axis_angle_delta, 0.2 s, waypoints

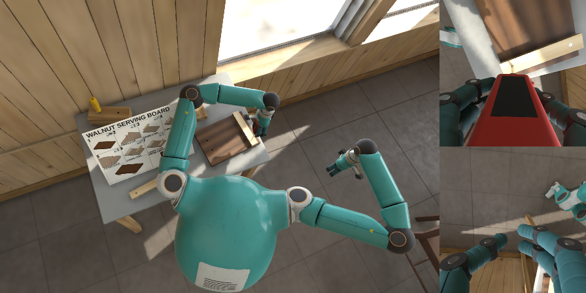R 277 -413 236, 0 0 -100, -62 78 -1, 13, tips 0 -16 145, 12 14 146, -12 14 146. L 440 -83 176, 1 -1 -100, 98 22 1, 35, tips 0 26 145, 12 -26 146, -12 -26 146. Base. Camera -177 120 1359, 39 -3 -92, 14 -99 9

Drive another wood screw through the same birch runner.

right position: 0.1 0.0 -0.1; rotation: 0.28 0.96 0.00 0.1; gripper: 1.3; thumb: 0.0 0.0 0.0; index: 0.0 0.0 0.0; middle: 0.0 0.0 0.0
left position: 0.0 0.1 -1.6; rotation: 0.17 0.44 -0.88 0.9; gripper: 2.0; thumb: 0.0 -3.3 -1.6; index: 0.0 2.6 -0.9; middle: 0.0 2.6 -0.9
base: 0.0 0.0 0.0
